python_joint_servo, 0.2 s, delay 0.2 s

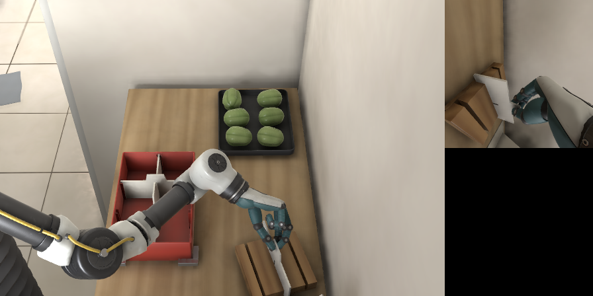R joints 9 44 68 -17 -79 26, 316 -712 95, -61 -50 -62, 65 -76 -2, 0, tips 15 39 125, 25 54 126, 6 54 125, -10 40 60, -21 39 54. Torso joints 426. Base. Camera -329 -853 1140, 62 25 -74, 38 -93 0
arm.servo_j([0.158, 0.762, 1.194, -0.299, -1.377, 0.451])
arm.gripper.move(0.000)
arm.move_thumb(0.015, 0.039, 0.125)
arm.move_index(0.025, 0.054, 0.126)
arm.move_middle(0.006, 0.054, 0.125)
arm.move_ring(-0.010, 0.040, 0.060)
arm.move_little(-0.021, 0.039, 0.054)
torso.move(0.426)
base.move(0.000, 0.000, 0.000)

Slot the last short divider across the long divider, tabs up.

arm.servo_j([0.148, 0.795, 1.250, -0.261, -1.423, 0.432])
arm.move_thumb(0.016, 0.053, 0.120)
arm.move_index(0.022, 0.045, 0.123)
arm.move_middle(0.006, 0.050, 0.123)
arm.move_ring(-0.010, 0.041, 0.058)
arm.move_little(-0.021, 0.041, 0.051)
